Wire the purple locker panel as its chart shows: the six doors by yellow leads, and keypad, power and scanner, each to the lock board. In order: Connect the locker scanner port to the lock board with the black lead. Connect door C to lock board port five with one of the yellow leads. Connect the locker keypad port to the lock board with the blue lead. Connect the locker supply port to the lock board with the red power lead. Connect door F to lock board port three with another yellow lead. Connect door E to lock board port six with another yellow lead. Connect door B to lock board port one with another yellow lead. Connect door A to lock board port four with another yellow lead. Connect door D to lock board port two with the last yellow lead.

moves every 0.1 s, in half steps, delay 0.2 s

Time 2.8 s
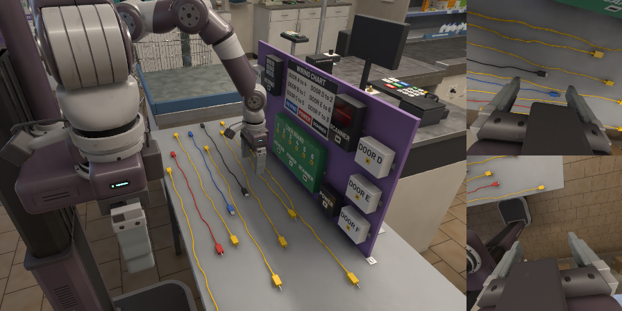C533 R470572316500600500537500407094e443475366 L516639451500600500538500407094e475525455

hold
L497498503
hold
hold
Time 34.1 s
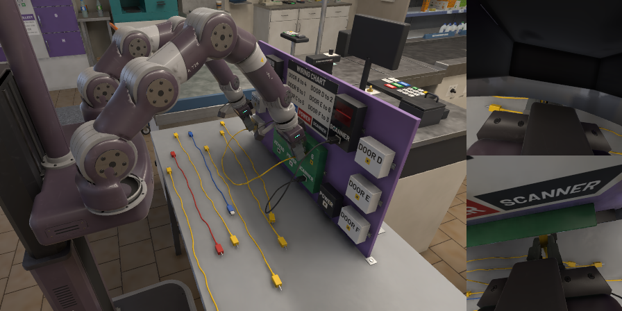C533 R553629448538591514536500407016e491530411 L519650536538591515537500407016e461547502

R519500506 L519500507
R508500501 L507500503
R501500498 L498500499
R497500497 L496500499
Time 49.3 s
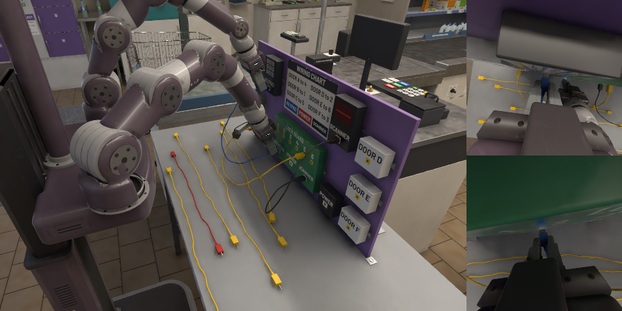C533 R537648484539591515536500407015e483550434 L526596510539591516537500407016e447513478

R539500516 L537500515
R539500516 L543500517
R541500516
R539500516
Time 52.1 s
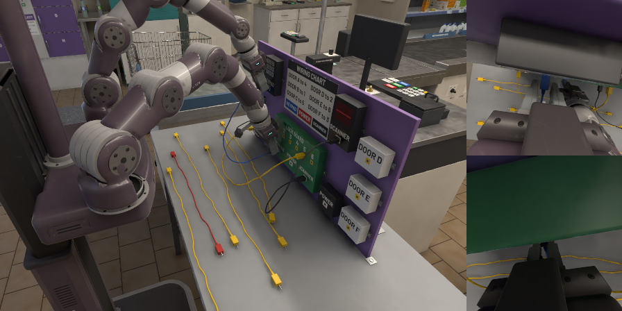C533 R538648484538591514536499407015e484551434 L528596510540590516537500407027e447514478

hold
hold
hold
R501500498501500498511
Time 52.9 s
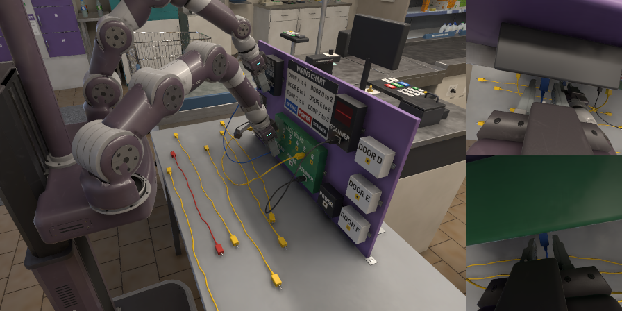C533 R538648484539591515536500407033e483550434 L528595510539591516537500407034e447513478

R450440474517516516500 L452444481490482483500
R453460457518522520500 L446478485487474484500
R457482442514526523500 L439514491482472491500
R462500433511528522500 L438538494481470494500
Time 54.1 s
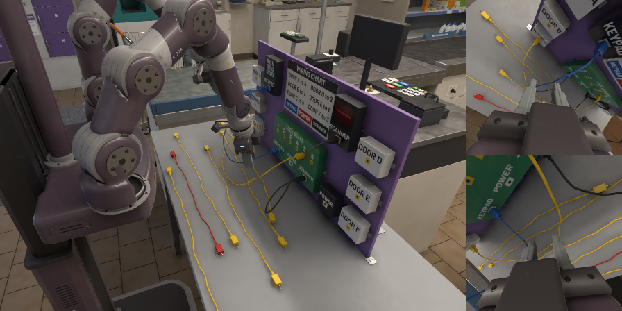C533 R514639452520596522480526405033e478523415 L493603506543589516579471445034e425504473

R472514426500536506500 L437550501492464503500
R470514423496536505500 L435552500493464506500
R471514422494536504500 L435552500495464507500
R472514420490536503500 L435554502496464509500
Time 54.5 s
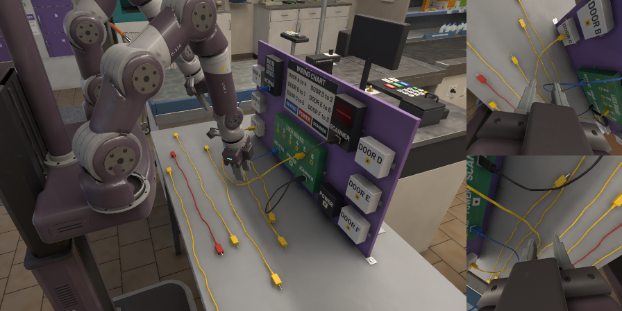C533 R508641437520597517455524414033e479520412 L480614507537591520590470470034e424505474

R472516420488534502500 L431556500496466509500
R469516421487534499500 L429556499498466510500e523526518
R466514417486534498500e501508496 L429554499501466513500
R466512417481532499500e500512500 L427554499502466516500
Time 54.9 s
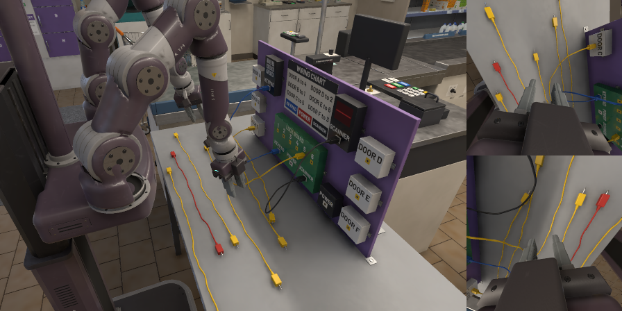C533 R502644421521598505434518427033e480519410 L467626507526593525597475495034e430507478

R468514418479530498500 L427556499504468517500
R469516421477528497500 L428556501505470519500
R470518423475528498500 L428558501507470520500
R472526430472524500500 L433566501511474522500
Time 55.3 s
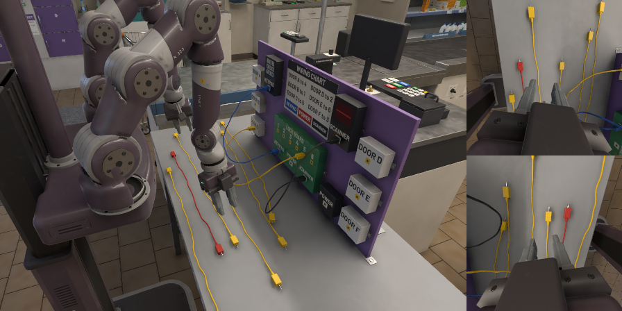C533 R496647404521597488419511443033e481521410 L452638507508595531597485519034e437514483

R476536441472520500500 L444570499513480522500
R484548464477512497500 L466564499512488518500
R493550484486506498500 L487554499509496510500
R498530495 L496530499
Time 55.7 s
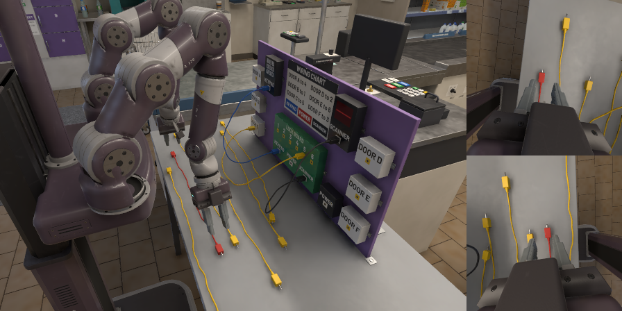C533 R490653390518592466410501456033e486529415 L439653508488592537594498535034e450528489

R496510499498500499500 L499510497
R496500499 L499498497500500500500
hold
hold
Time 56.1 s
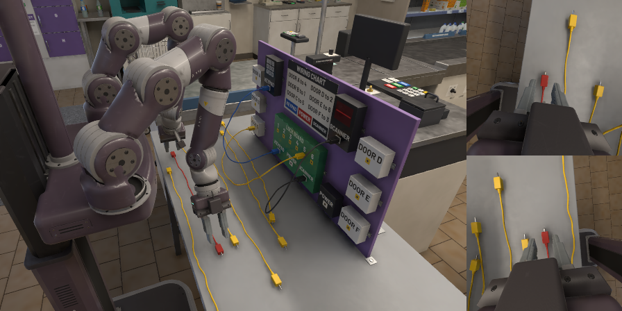C533 R490659390518591462410500457033e488538421 L438658508485591540593500536034e457538490

hold
hold
hold
L500498500
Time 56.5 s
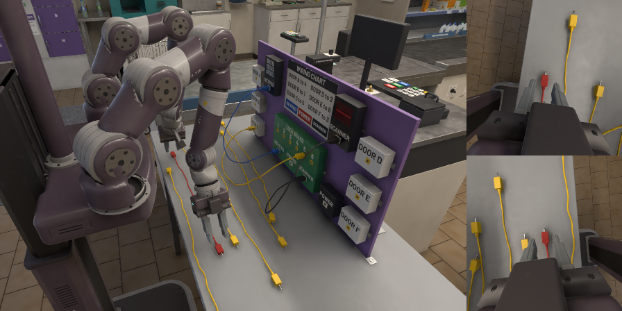C533 R490659390518591462410500457033e488538421 L438658508485591539593500536034e457538490

hold
hold
hold
R498510495500502500500 L498512506500494500500
R499522491500506500500 L496524511500490500500
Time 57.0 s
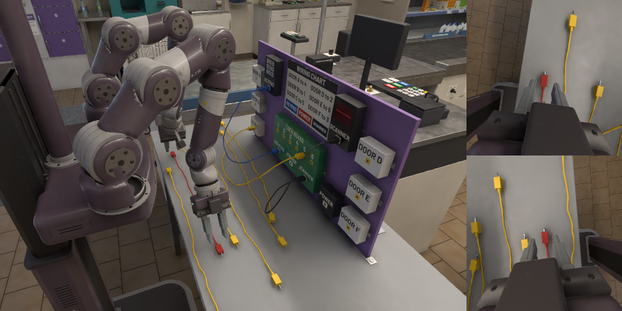C533 R490659390518591462410500457033e488538421 L439658508485591539593500536034e457538490

R499528493 L496526509
R499526497 L497524503
R499522497 L496520499
R499518497 L499518497
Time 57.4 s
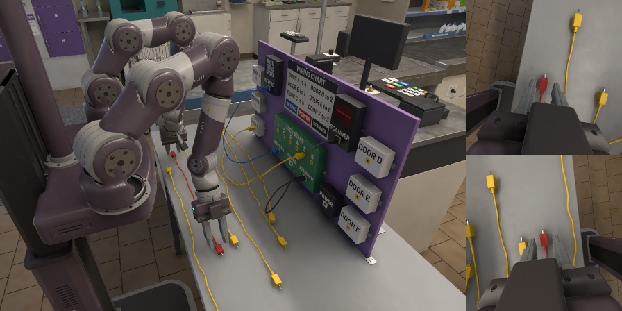C533 R490664389517591461409500460033e490543421 L438663510483591538592500540034e458542493

R498516499 L499516497
R498514499 L499514497
R500508500 L499508497
hold
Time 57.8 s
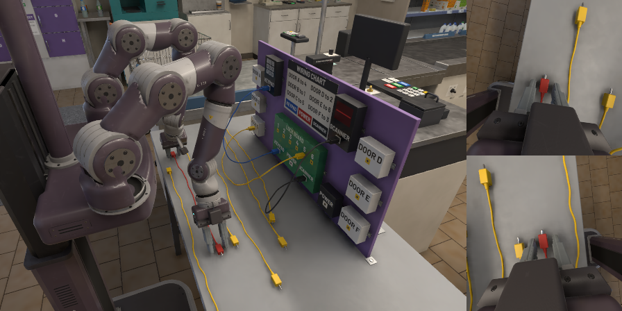C533 R490667388517591461409500459033e492548422 L438667510483591539592500540034e459547494

hold
R498506499 L498502499
R498502499500500500466 L498500499500500500466
hold
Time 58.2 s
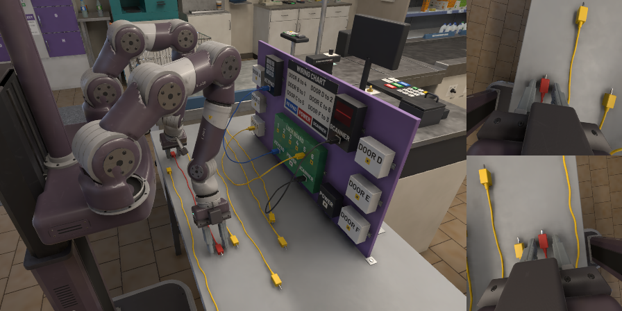C533 R490667388517590461409500459033e492548423 L438667510483590539592499540034e460547494

hold
hold
R497498501 L498496499
R495476507502496501500 L502474494499502502500
R493448512503490503500 L508450486500508500500
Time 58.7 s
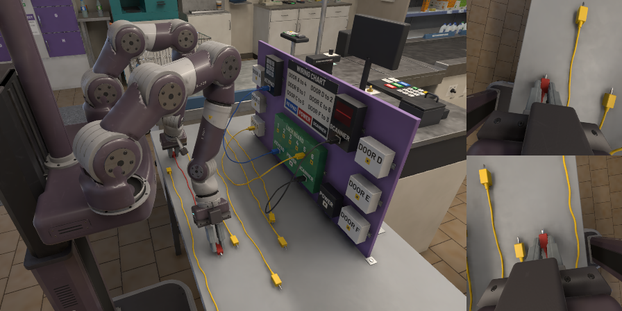C533 R490667389517590461409500459016e491548423 L438667510483590539592499540016e459547494

R491430511505480509500 L523442475500518500500
R493424508507472509500e466410456 L541446467500528500500
R503416499511468509500e460400428 L559458461500534500500
R513412488514472508500e458396401 L570472459500536500500
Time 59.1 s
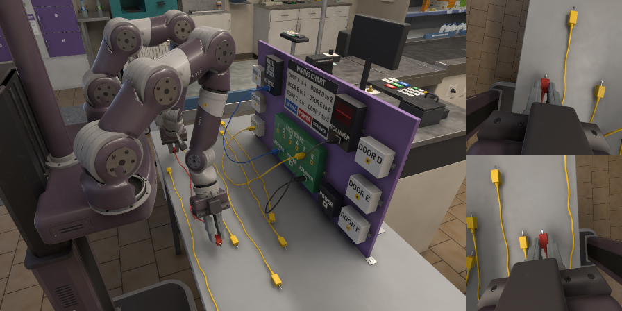C533 R489658391518592464412498452016e487537421 L441659507486591540594500534016e458539488

R530412469514480503500e457404381 L575478457500536500500
R545420453514488497500e456422379 L575480457500536500500
R559432444512490492500e460440391 L575480457498536499500
R573444447509486489500e467462416 L575478457498536499500
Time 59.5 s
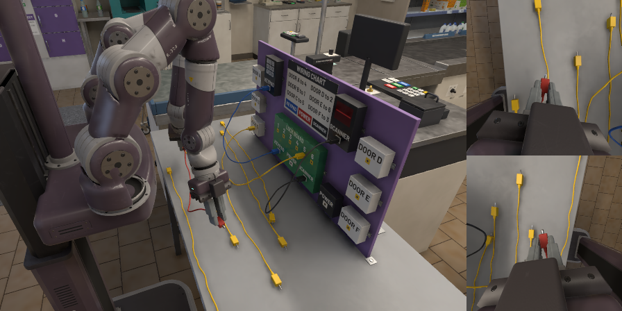C533 R492640389519595477423500436016e478516401 L455652499496590543600500509016e460531475

R586462468504478489500e488486445 L575480457498536499500
R593482490501468492500e511504472 L575480459500536500500
R588498507498464495500e530514489 L577480460501534498500
R580504515498462495500 L577480460498534499500
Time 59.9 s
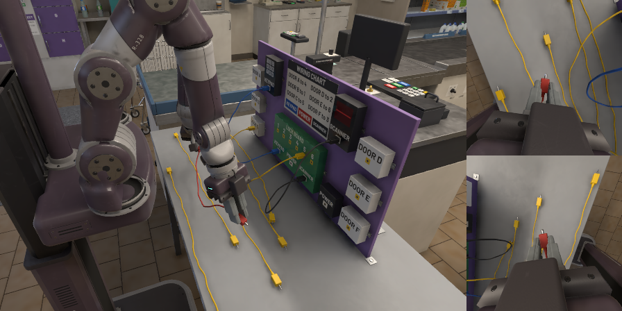C533 R507629379527596487431510428016e472507382 L471648490507591542599500483016e461527465

R571508522498460495500 L575480459498536499500
R564510524498460495500 L574480456498536499500
R560512527497460497500 L574480456501536498500
R560514527495460496500 L574480456501536498500
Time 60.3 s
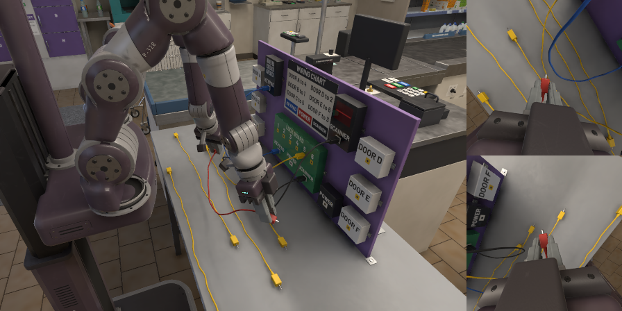C533 R524630382532595494454510412016e479511381 L487644481517591539591501458016e462524459

R560516527496462494500 L574478456498536499500
R558514528497462492500 L574478456498534499500
R556512527497462492500 L573478458500534500500
R554514526497462492500 L573480458500536500500
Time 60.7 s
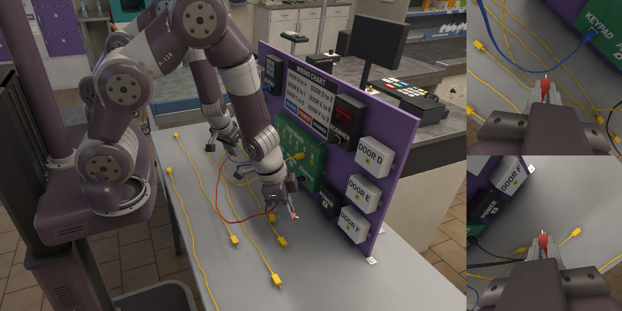C533 R537634387535594501481508402016e487517382 L503640471527591533577500436016e462523455

R554516526495462491500 L573482458499536497500
R553518528495462491500 L574486461499536497500
R546524531495462491500 L571502473500536500500
R539530533495462491500 L567520488500534500500
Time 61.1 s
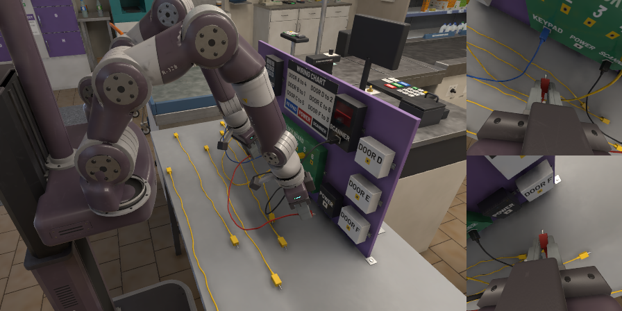C533 R549638392538592508509505400016e491525382 L520636462534591525558500419016e463525453

R532532532496472494500 L555530503499524497500
R527530530497482497500 L537532510499514497500
R516518519 L518520509
R503504508
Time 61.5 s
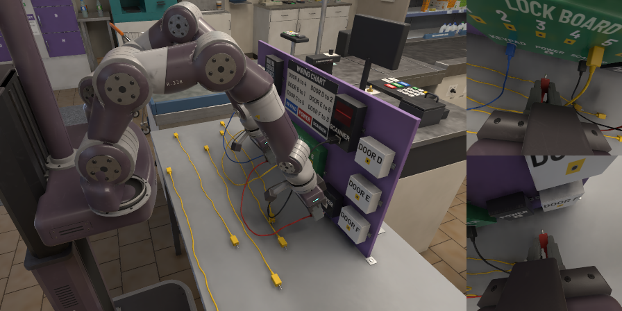C533 R558645399539591514533501406016e494536384 L534639458539591516539500408016e469532454

L495500502
hold
hold
hold
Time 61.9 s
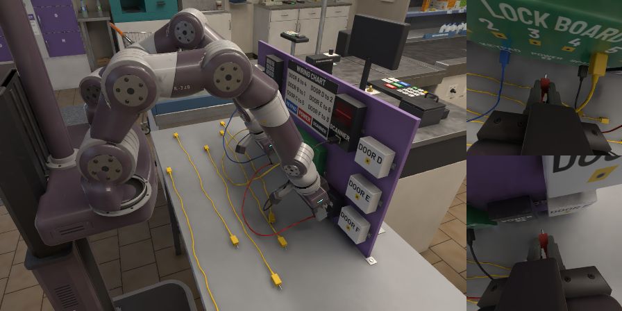C533 R560647401540591515536500407016e496539385 L537642459540590515536500407016e471535454

L497500503
R497498503 L494500504
hold
hold
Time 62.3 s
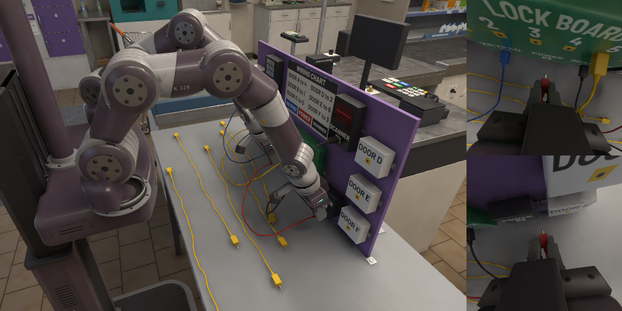C533 R560647401539591515536500407016e496539385 L537642459540591515536500407016e471535455

hold
hold
R495508524 L505508504
R492518546 L512518507
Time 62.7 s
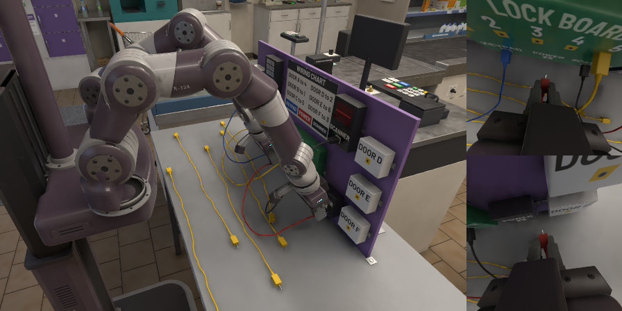C533 R560647401539591515536500407016e496539385 L536642460540591515536500407016e471535455

R495520554 L519522512
R501516550 L523518513
R507510537 L523508512
R510504523500500500500 L520502508
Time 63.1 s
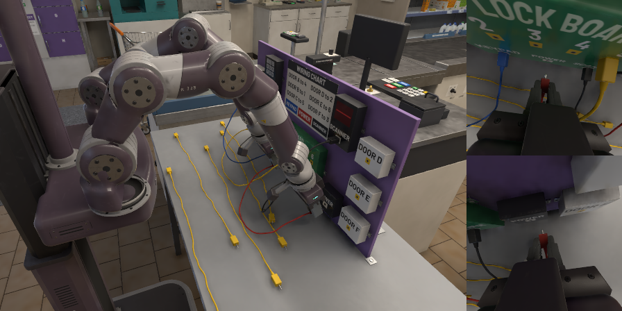C533 R560651409539591515536500407016e498541390 L539646461539591515536500407016e474539455

L511500504
hold
hold
hold
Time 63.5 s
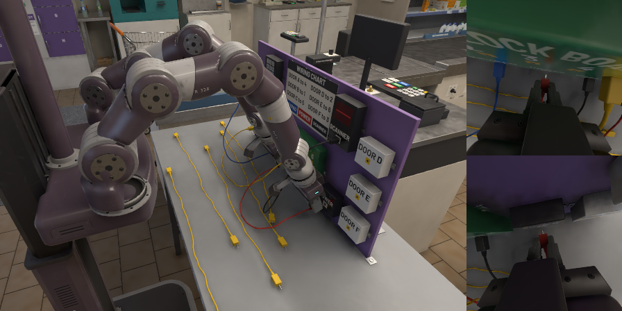C533 R562653414539591515536500407016e502542394 L544648463539591515536500407016e476542457

R497498501
hold
hold
L498496499
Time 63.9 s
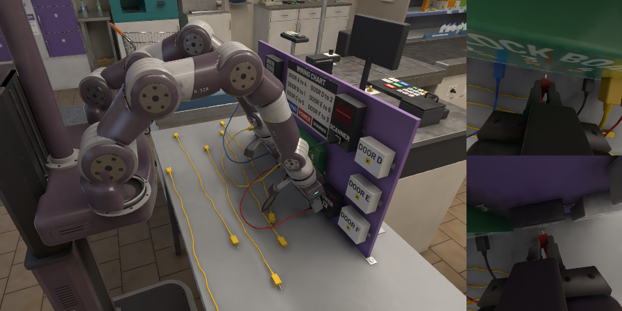C533 R562652414539591515536500407016e502542394 L544648463540591515536500407016e476542457

hold
hold
hold
R500498500 L497498503
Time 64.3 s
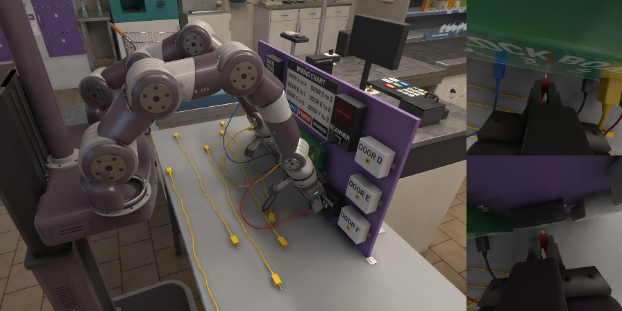C533 R562652414539591515536500407016e502542394 L544647463540591515536500407016e475542457

R503498499 L500498504
R504498500 L502500505
R506498502 L505500504
R506498502 L507498505
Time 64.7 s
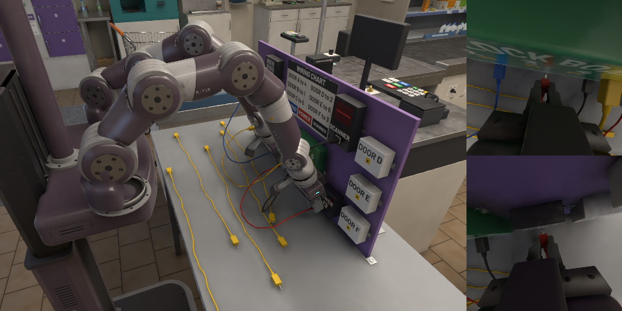C533 R563652414539591515536500407016e502542394 L544647463540591515536500407016e476542457

R509498506 L507498505
R513498505 L513498505
R519498507 L519498507
R526498510 L524498510
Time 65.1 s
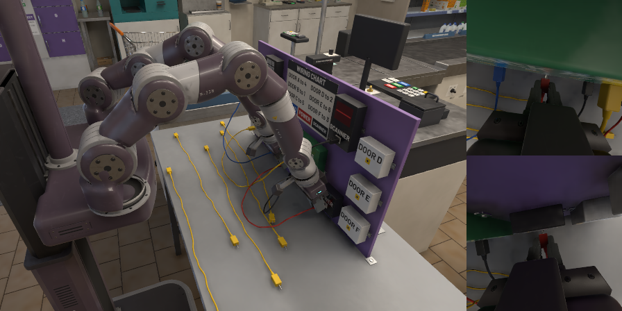C533 R564652415539591515536500407016e504542395 L545647464539591515536500407016e476543457

R530498512 L529500514
R535498514 L535500516
R542498515 L540500518
R536498512 L538500518
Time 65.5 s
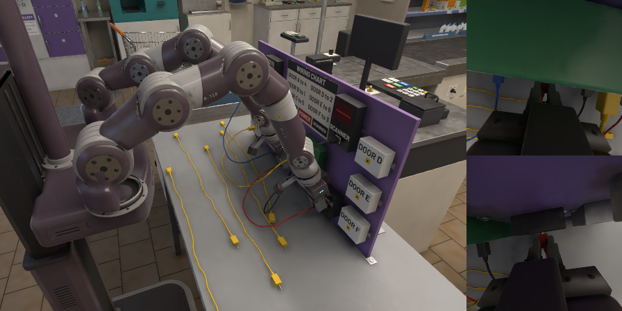C533 R564652415537592515537500407016e506542395 L546647464538591514536500407016e477545458

R534498512 L531500515
R525498508 L522500511
R514498503 L512500507
R504498501 L501500503
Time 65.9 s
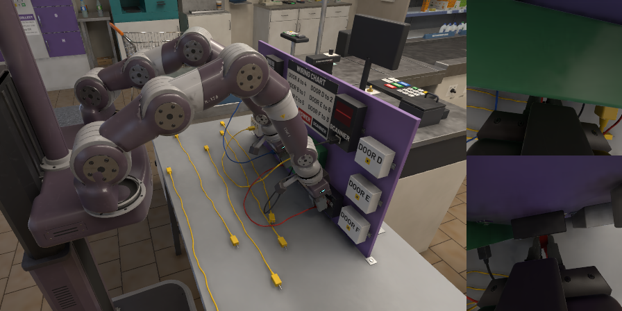C533 R565652415537592515536501407016e507544396 L547647464538592514536500407016e478547458

R496498499 L494500500
R496498499 L494500500
R496498499e499502497
Re503500499
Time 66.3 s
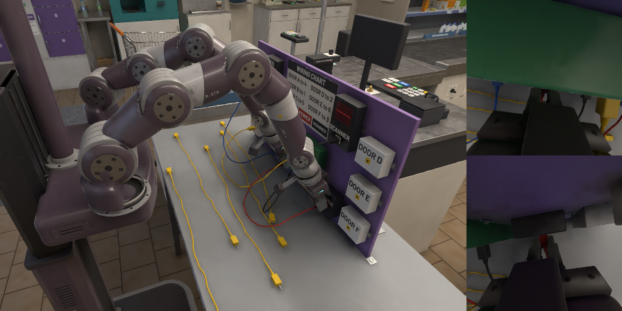C533 R565652415539591515536500407016e506542396 L547647464540590515536500407016e477544458

hold
hold
hold
hold
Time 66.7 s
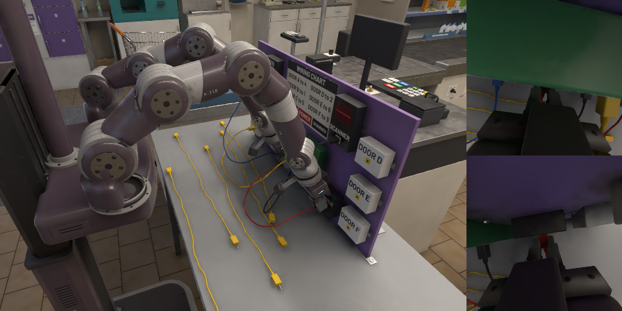C533 R565652415539591515536500407016e505542395 L547647464540590515536500407016e477544458

R496498499500502500511 L494500500500500500511
hold
R496498499500500500500 L497496501
hold
R496496500500500500507 L496494500500500500507
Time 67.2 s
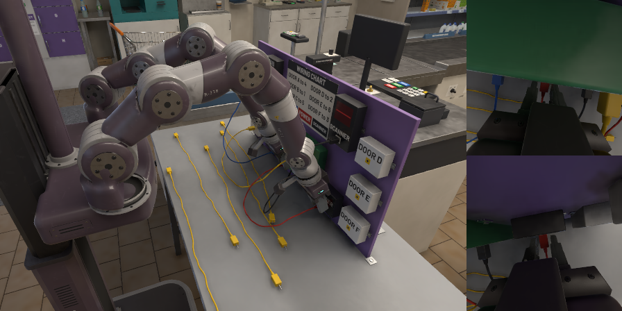C533 R565652415539591515536500407027e505542395 L547648464540590515536500407027e477544457

R484482496 L481474494
R473464491 L463448490500498500500
R472456489503508499500 L444428488499494502500
R474462490505518498500 L429422493499490504500
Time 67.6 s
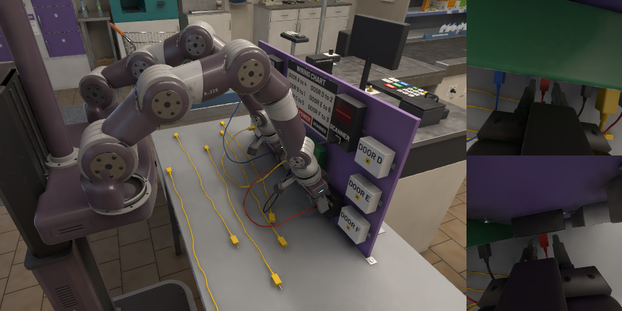C533 R564651415539591515536500407034e504540395 L546645464540590515536500407034e476541457

R478470489505524498500 L418428506500488504500
R482476491508528497473 L411436518500484506500
R483478493508530497500 L407442527500482506500
R482480491505530498500 L406444531500480506500
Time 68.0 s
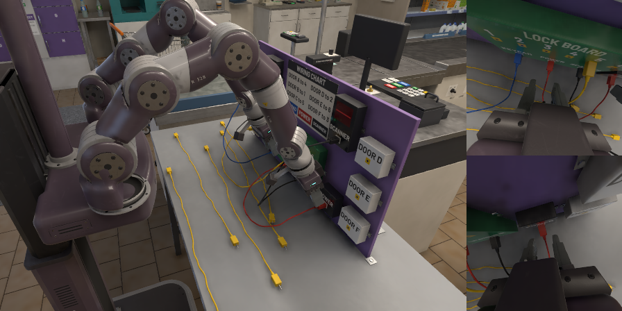C533 R560643413542590513526502403034e499532394 L532630462538591517542500409034e465525456

R478484489504530500500 L404448535499478504500
R477492487504530500500 L404452539499476504500
R476500486502530501500 L406458551499474502500
R474508483501530503500 L411464561501470503500
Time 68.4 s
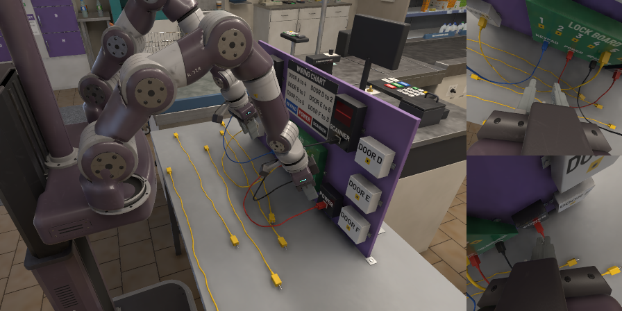C533 R556639411546589508503507400003e496528395 L513618469533592521554500416034e450511459

R474512483501530503500 L420474571501464503500
R476512484501530503500 L428484577501460503500
R476512484499530502500 L439494581501460503500
R474514483499530502500 L450502581501460503500
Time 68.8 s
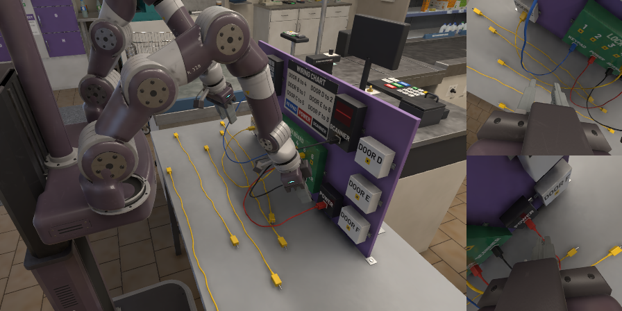C533 R552640407545589499481508402003e495527397 L495610481527592527570500429034e436503463

R476512484499530502500 L456510583500460504500
R474512485499530504500 L463514582500460504500
R474512483497530503500 L468520584501460503500
R476512484497530503500 L475526585501460503500
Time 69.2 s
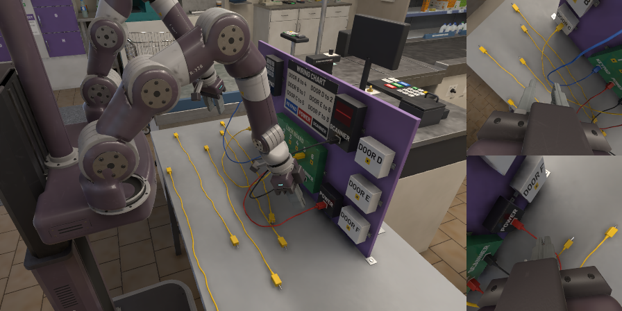C533 R547643404543590489460508409003e495528399 L484611498517593533588501452034e433502468

R474512483497530503500 L482536588503460503500
R476512484497530501500 L488544590503460503500
R476512484497530503500 L496552589504462501500
R476512486499530504500 L505558588504466500500
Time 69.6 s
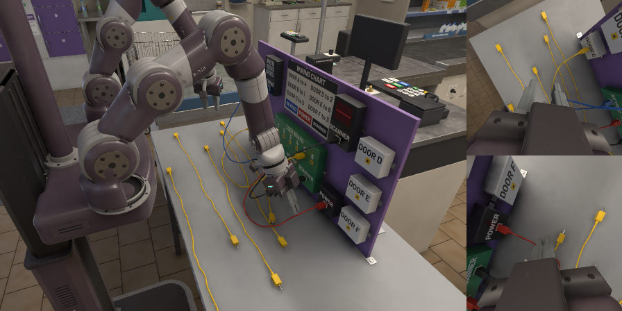C533 R542646401537590478440505420003e496529402 L480617516505593536598503479034e440507478

R477514487499530504500 L514564583504470500500
R479518487497530503500 L520568579505472498500
R487520490497530501500 L525572577506474496500
R491522494499530502500 L527574573509474495500
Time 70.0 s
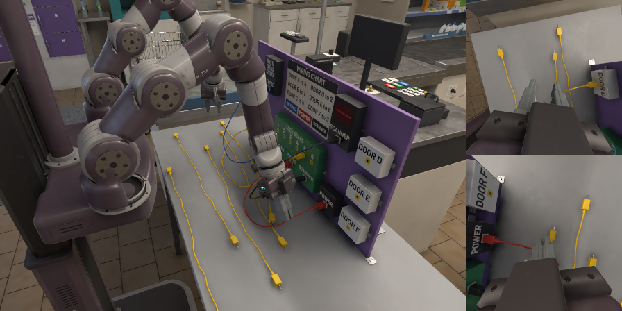C533 R537649398529591469424502435003e497532404 L481629534494593537600505504034e450519491

R493524495499530502500 L523578567509476493500
R495524496499528502500 L518580557509480495500
R497526497500520500500 L510574534505486498500
R497528497502512501530 L504560512
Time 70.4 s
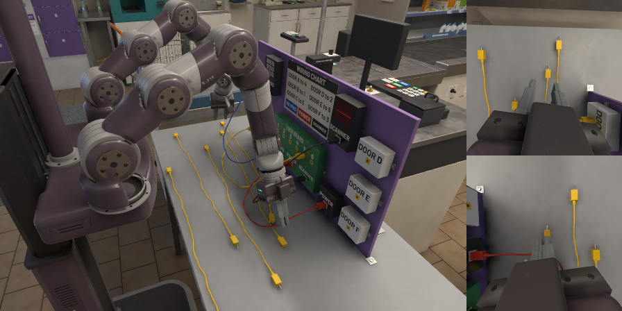C533 R535654397520590462411500454003e500537407 L486645550489591539597502523034e459536502

R497518497 L500534500
hold
hold
hold
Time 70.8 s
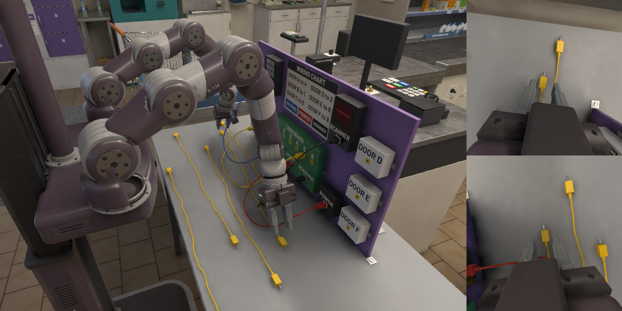C533 R535659397515591461407500464033e502542407 L488658554487591540596501529034e463549507

L498500499500498500500
hold
hold
hold
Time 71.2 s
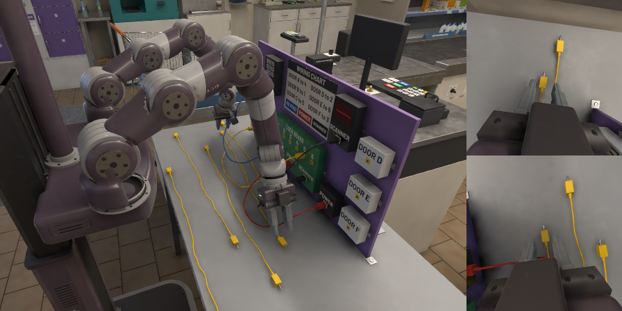C533 R535659397515591461407500463033e502542407 L488658554487591540596500529034e463549507

hold
hold
L499496497
R500498496 L498496495
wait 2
